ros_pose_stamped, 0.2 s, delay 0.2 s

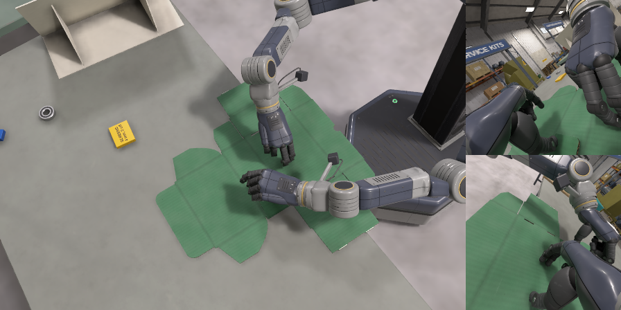R 603 -37 817, 1 1 -100, 27 96 1, 57, tips 15 11 124, 24 83 126, 6 83 125, -10 40 66, -21 39 60. L 728 27 846, 36 -46 -81, -50 64 -58, 37, tips 16 -12 124, 15 -85 126, 6 -44 74, -10 -40 66, -21 -39 59. Base. Camera 978 465 1989, -20 -42 -88, -83 56 -8
right_pose: {position: {x: 0.6027, y: -0.0374, z: 0.8172}, orientation: {x: 0.136, y: 0.991, z: 0.005, w: 0.003}}
right_gripper: {position: 0.0566}
right_thumb: {thumb_x: 0.0150, thumb_y: 0.0114, thumb_z: 0.1240}
right_index: {index_x: 0.0238, index_y: 0.0829, index_z: 0.1258}
right_middle: {middle_x: 0.0063, middle_y: 0.0830, middle_z: 0.1253}
right_ring: {ring_x: -0.0095, ring_y: 0.0402, ring_z: 0.0664}
right_little: {little_x: -0.0215, little_y: 0.0394, little_z: 0.0597}
left_pose: {position: {x: 0.7283, y: 0.0267, z: 0.8456}, orientation: {x: -0.307, y: 0.901, z: -0.290, w: 0.098}}
left_gripper: {position: 0.0373}
left_thumb: {thumb_x: 0.0158, thumb_y: -0.0120, thumb_z: 0.1244}
left_index: {index_x: 0.0152, index_y: -0.0850, index_z: 0.1257}
left_middle: {middle_x: 0.0063, middle_y: -0.0437, middle_z: 0.0743}
left_ring: {ring_x: -0.0099, ring_y: -0.0403, ring_z: 0.0663}
left_little: {little_x: -0.0210, little_y: -0.0394, little_z: 0.0594}
base: {forward: 0.0000, left: 0.0000, turn_left: 0.000}

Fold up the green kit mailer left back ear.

right_pose: {position: {x: 0.6036, y: -0.0389, z: 0.7986}, orientation: {x: 0.134, y: 0.991, z: -0.001, w: 0.001}}
right_gripper: {position: 0.0416}
right_thumb: {thumb_x: 0.0091, thumb_y: 0.0186, thumb_z: 0.1233}
right_index: {index_x: 0.0237, index_y: 0.0837, index_z: 0.1254}
right_middle: {middle_x: 0.0064, middle_y: 0.0847, middle_z: 0.1261}
right_ring: {ring_x: -0.0095, ring_y: 0.0403, ring_z: 0.0665}
right_little: {little_x: -0.0213, little_y: 0.0393, little_z: 0.0599}
left_pose: {position: {x: 0.7310, y: 0.0657, z: 0.8987}, orientation: {x: -0.308, y: 0.901, z: -0.289, w: 0.097}}
left_gripper: {position: 0.0424}
left_thumb: {thumb_x: 0.0178, thumb_y: -0.0065, thumb_z: 0.1247}
base: {forward: 0.0001, left: 0.0000, turn_left: 0.000}
